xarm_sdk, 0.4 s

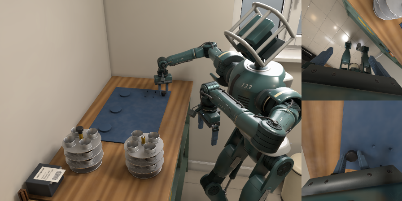R 264 -610 36, -1 0 -100, 99 -12 -1, 34. L 329 126 235, 0 0 -100, 0 -100 0, 110. Base. Camera 839 1053 1021, -24 -83 -51, -95 30 -4
right.set_servo_cartesian([263.6, -609.7, 35.9, -179.2, 0.3, 82.9])
right.set_gripper_position(260)
left.set_servo_cartesian([329.1, 126.3, 234.6, 180.0, 0.0, 0.0])
left.set_gripper_position(850)
base.move(0.0, 0.0, 0.0)

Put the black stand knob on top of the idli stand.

right.set_servo_cartesian([263.6, -609.7, 40.4, -179.2, 0.3, 83.0])
right.set_gripper_position(0)
base.move(0.0, -0.1, 0.0)
